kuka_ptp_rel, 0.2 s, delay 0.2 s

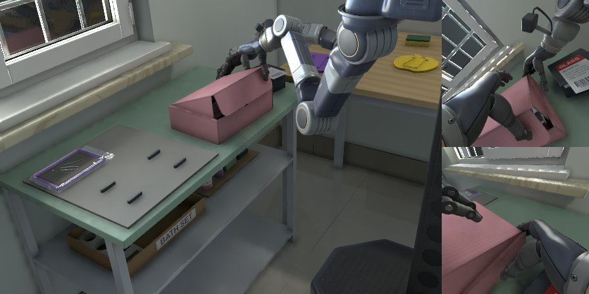R joints 14 53 -23 39 67 -68 -18, 656 -94 71, -23 60 -76, 93 36 0, 96, tips 15 -12 123, 21 108 123, 4 107 125, -13 107 121, -28 103 103. L joints -25 34 -14 90 -20 -79 31, 560 -42 148, 26 -2 -97, -96 7 -26, 96, tips 16 22 118, 21 -116 117, 4 -118 118, -12 -114 117, -28 -111 97. Torso joints 557. Base. Camera -271 1224 747, 53 -68 -51, -82 -57 -7

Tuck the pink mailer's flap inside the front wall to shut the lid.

R: GRIP(95.6)
L: PTP_REL {A1 0.17, A2 -0.95, A3 -0.73, A4 0.77, A5 -2.25, A6 2.48, A7 0.85}
L: GRIP(95.9)
